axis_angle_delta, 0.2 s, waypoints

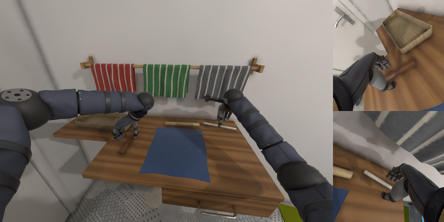R 748 -237 848, 4 -1 -100, 96 -26 5, 46, tips 15 16 125, 21 77 125, 4 77 125, -12 78 122, -28 80 110. L 593 231 841, 0 0 -100, -9 -100 0, 50, tips 15 -14 125, 21 -79 125, 4 -79 125, -12 -80 122, -27 -82 110. Base. Head 5 28. Camera 141 8 1226, 88 8 -47, 9 -100 0

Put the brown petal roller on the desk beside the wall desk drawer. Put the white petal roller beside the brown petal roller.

right position: 1.0 -0.4 -1.5; rotation: 0.36 0.93 0.00 1.1; gripper: 4.5; thumb: 0.0 0.0 0.0; index: 0.0 0.0 0.0; middle: 0.0 0.0 0.0; ring: 0.0 -0.1 0.0; little: 0.0 0.0 0.0
left position: 0.0 0.0 -1.2; rotation: 0.50 0.33 -0.80 0.4; gripper: 4.9; thumb: 0.0 0.0 0.0; index: 0.0 0.0 0.0; middle: 0.0 0.1 -0.1; ring: 0.0 0.1 0.0; little: 0.0 -0.1 0.0
